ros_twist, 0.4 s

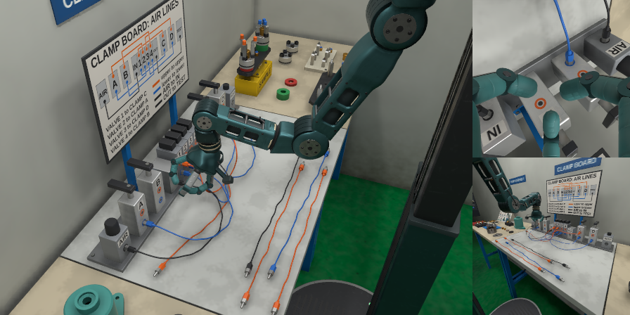R 513 181 128, 41 44 -80, 58 55 60, 32, tips 0 -24 136, 16 9 135, -26 15 138. Base. Camera 30 923 973, 30 -71 -64, -92 -40 0

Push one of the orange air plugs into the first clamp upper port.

twist: {linear: {x: -0.038, y: 0.232, z: -0.008}, angular: {x: -0.10, y: 0.02, z: 0.69}}
gripper: {position: 0.026}
thumb: {thumb_x: 0.000, thumb_y: 0.008, thumb_z: 0.000}
index: {index_x: 0.001, index_y: -0.001, index_z: -0.002}
middle: {middle_x: 0.016, middle_y: -0.008, middle_z: -0.004}
cmd_vel: {linear: {x: 0.000, y: 0.000}, angular: {z: -0.002}}
